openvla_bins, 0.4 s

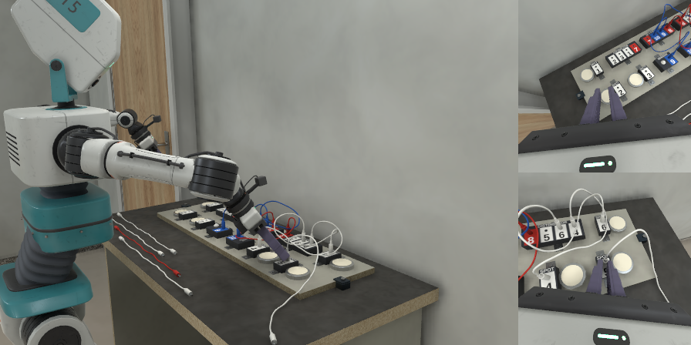R 64 221 1324, 62 74 28, 20 19 -96, 10. L -321 3 1825, 59 76 27, 19 20 -96, 19. Base. Camera 554, -3 -98 -21

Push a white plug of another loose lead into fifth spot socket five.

131 118 126 128 128 128 1 128 128 128 128 128 128 37 128 128 128
